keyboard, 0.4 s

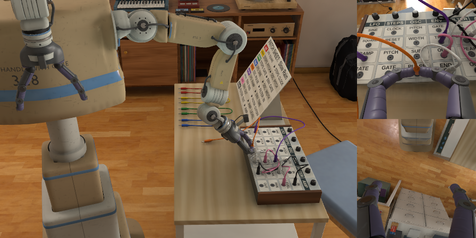R -310 493 806, 0 100 0, 96 0 28, 126, tips 0 -74 146, 0 74 147. L 261 926 1153, 72 69 4, 3 2 -100, 5, tips 0 12 130, 0 -10 131. Base. Camera 1732, -1 57 82, 100 2 0

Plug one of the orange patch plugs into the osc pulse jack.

L> f6 x5 thumb 0 -8 -6 index 0 10 -10
